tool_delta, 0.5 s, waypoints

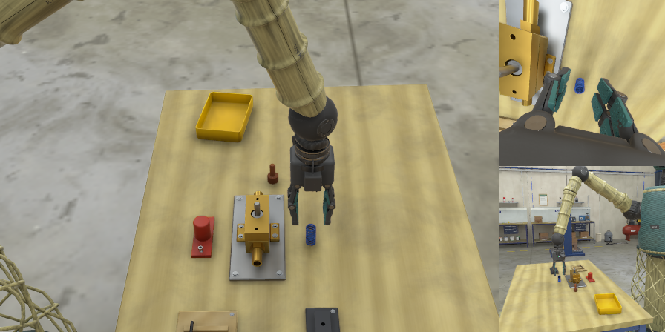R 78 949 972, 0 100 0, 100 0 -3, 50. Base. Camera 1026, -3 65 76, 100 5 0

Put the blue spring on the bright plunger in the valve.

R500500537500500501486 B500500500
